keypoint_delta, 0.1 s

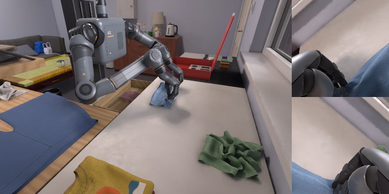R 131 385 744, -2 100 2, 91 3 -42, 0, tips 15 40 124, 24 48 124, 6 52 126, -13 48 121. L 189 408 948, -1 100 -2, -92 -1 39, 0, tips 18 -42 121, 25 -58 124, 6 -58 125, -13 -53 121. Base. Camera 1199, 0 47 88, 100 0 0

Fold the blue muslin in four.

R498496500502501500502500500t508540478i498482490m500485492r500500500 L503489498499500502499500502t504472485i498520492m500511495r500500500 B500500500
